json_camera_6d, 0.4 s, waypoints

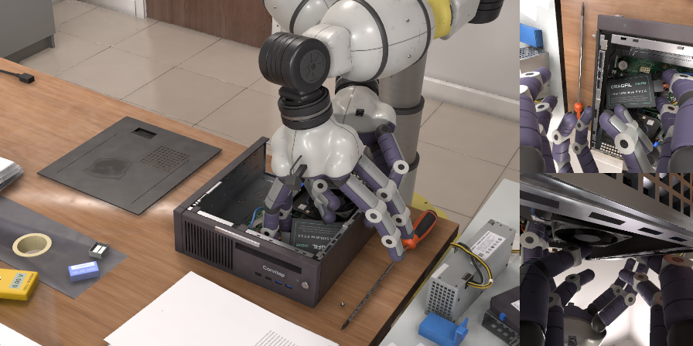R 164 62 1413, -9 89 -45, 100 10 0, 50, tips 30 -37 234, 29 38 235, -29 38 235, -29 -37 234. L 136 108 1398, 24 83 50, -88 -2 47, 202, tips 30 116 234, 29 -115 234, -29 -115 235, -29 115 235. Camera 930, 2 -84 -55
{"right": {"position": [0.164, 0.062, 1.413], "rotation": [-0.040, 0.449, 0.893, 0.995, 0.098, -0.004], "gripper": 0.050, "thumb": [0.030, -0.037, 0.234], "index": [0.029, 0.038, 0.235], "middle": [-0.029, 0.038, 0.235], "ring": [-0.029, -0.037, 0.234]}, "left": {"position": [0.136, 0.108, 1.398], "rotation": [-0.406, 0.552, -0.728, -0.880, -0.023, 0.474], "gripper": 0.202, "thumb": [0.030, 0.116, 0.234], "index": [0.029, -0.115, 0.234], "middle": [-0.029, -0.115, 0.235], "ring": [-0.029, 0.115, 0.235]}}

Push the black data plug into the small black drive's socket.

{"right": {"position": [0.161, 0.064, 1.415], "rotation": [-0.034, 0.448, 0.893, 0.996, 0.088, -0.007], "gripper": 0.050, "thumb": [0.030, -0.038, 0.235], "index": [0.029, 0.037, 0.234], "middle": [-0.029, 0.038, 0.235], "ring": [-0.029, -0.037, 0.234]}, "left": {"position": [0.139, 0.110, 1.399], "rotation": [-0.400, 0.558, -0.727, -0.881, -0.015, 0.473], "gripper": 0.191, "thumb": [0.029, 0.110, 0.236], "index": [0.029, -0.115, 0.235], "middle": [-0.029, -0.116, 0.235], "ring": [-0.029, 0.116, 0.234]}}
